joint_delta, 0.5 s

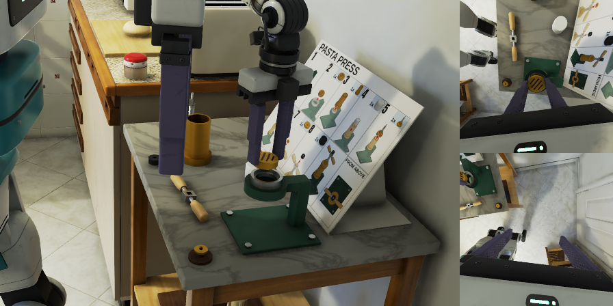R joints -15 131 25 105 -51 85 -152, 393 -344 372, 0 0 -100, 0 -100 0, 128. L joints 103 2 -121 61 -63 72 -8, 548 26 164, -1 1 -100, 86 52 0, 45. Torso joints 386. Base. Camera 416 -943 658, 6 89 -45, 100 -3 8

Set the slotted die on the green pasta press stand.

R500499500500500500500500 L481478493468500491548492 B500500500
